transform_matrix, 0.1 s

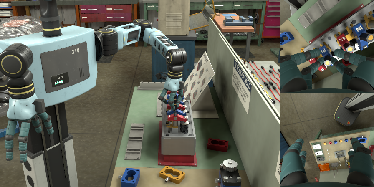R 329 -290 399, 0 0 -100, -44 90 0, 112, tips 19 -66 131, 19 66 131, -19 66 131, -19 -66 131. L 289 396 235, -8 -1 -100, -4 100 0, 26, tips 19 21 109, 19 -21 109, -19 -13 131, -19 15 132. Base. Camera 1007 -632 831, -60 69 -40, 76 65 -2
right matrix: -0.897 -0.442 -0.001 0.329 -0.442 0.897 0.001 -0.290 0.000 0.001 -1.000 0.399; gripper: 0.112; thumb: 0.019 -0.066 0.131; index: 0.019 0.066 0.131; middle: -0.019 0.066 0.131; ring: -0.019 -0.066 0.131
left matrix: -0.996 -0.038 -0.085 0.289 -0.037 0.999 -0.006 0.396 0.085 -0.002 -0.996 0.235; gripper: 0.026; thumb: 0.019 0.021 0.109; index: 0.019 -0.021 0.109; middle: -0.019 -0.013 0.131; ring: -0.019 0.015 0.132
base: 0.000 0.000 0.000

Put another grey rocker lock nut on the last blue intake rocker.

right matrix: -0.897 -0.442 -0.001 0.330 -0.442 0.897 0.001 -0.290 0.001 0.001 -1.000 0.399
left matrix: -0.783 0.618 -0.074 0.292 0.615 0.786 0.058 0.407 0.094 0.000 -0.996 0.234; index: 0.019 -0.020 0.109; middle: -0.019 -0.005 0.128; ring: -0.019 0.006 0.129
